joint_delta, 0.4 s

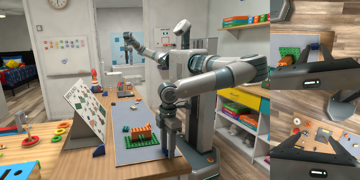R joints 151 81 -114 121 -62 116 -135, 363 -470 1051, 0 0 -100, 0 100 0, 128. L joints 110 73 -121 94 95 -78 18, 546 562 782, 0 0 -100, 1 100 0, 49. Torso joints 558. Base. Camera 858 1078 1224, -32 -91 -27, -94 34 -5

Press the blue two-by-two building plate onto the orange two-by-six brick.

L499499501499501500500451 B500500500
